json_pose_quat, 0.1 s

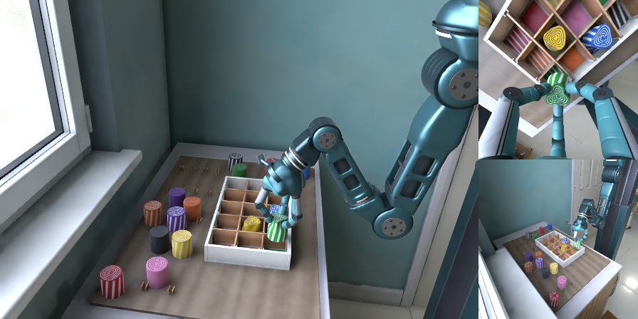R 399 14 135, 6 -6 -100, -96 -27 -4, 29, tips 0 -22 152, 20 11 151, -21 12 152. Base. Camera 396 817 707, 11 -88 -46, -99 -14 3
{"arm": {"position": [0.399, 0.014, 0.135], "rotation": [0.008, 0.797, -0.602, 0.043], "gripper": 0.029, "thumb": [0.000, -0.022, 0.152], "index": [0.020, 0.011, 0.151], "middle": [-0.021, 0.012, 0.152]}, "base": [0.000, 0.000, 0.000]}

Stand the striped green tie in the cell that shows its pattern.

{"arm": {"position": [0.400, 0.020, 0.134], "rotation": [0.005, 0.799, -0.600, 0.042], "gripper": 0.026, "thumb": [0.000, -0.020, 0.151], "index": [0.018, 0.011, 0.150], "middle": [-0.019, 0.011, 0.151]}, "base": [0.000, 0.000, 0.001]}
